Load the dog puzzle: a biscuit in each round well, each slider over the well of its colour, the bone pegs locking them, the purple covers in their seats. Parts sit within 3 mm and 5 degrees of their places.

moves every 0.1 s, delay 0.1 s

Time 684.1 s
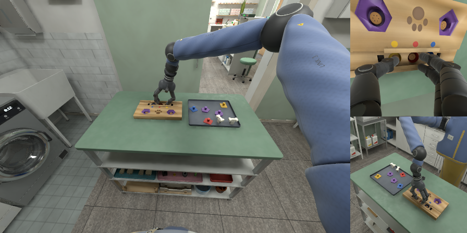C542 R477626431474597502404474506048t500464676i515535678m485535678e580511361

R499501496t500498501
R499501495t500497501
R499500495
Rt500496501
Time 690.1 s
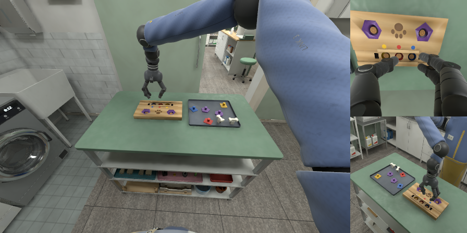C542 R468608429496600500400496506049t500463676i515535678m485535678e551494356

R516486512500500496500
R507491505
hold
hold
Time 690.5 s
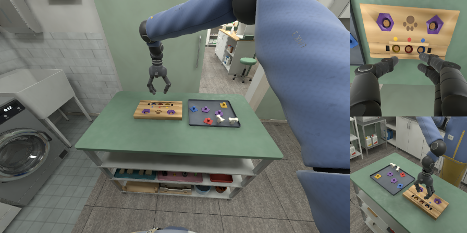C542 R473605433499600500400499506049t500463676i515535678m485535678e550492355

hold
hold
R508500497t500508500i500491500m500492500
R518500496t500512500i500488500m500488500
R531501494t500504500i500497500m500497500
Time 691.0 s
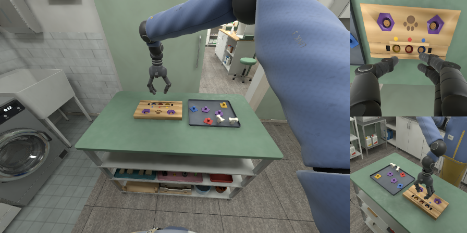C542 R475605432500600500400500506042t500467677i515531678m485532678e554492355

R540502493500501500500t500504499i500497499m500497499e534497498
R547503491t500503500i500496500m500497500
R549502490t500503500i500497500m500498500
R549503491t500504499i500496499m500497500
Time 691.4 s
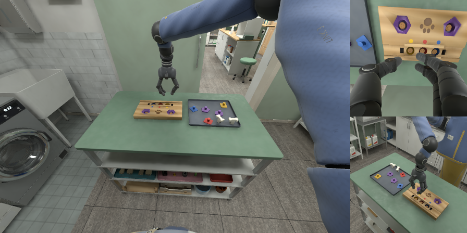C542 R492606429499600500400499507029t500474676i515525678m485526678e571490353

R549503491500501499500t500501500i500498500m500498500e540498493
R550503491t500501500i500498500m500499500e539497491
R550503491t500503499i500497499m500498499e539499490
R550506491t500500501i500499500m500499500e539503490
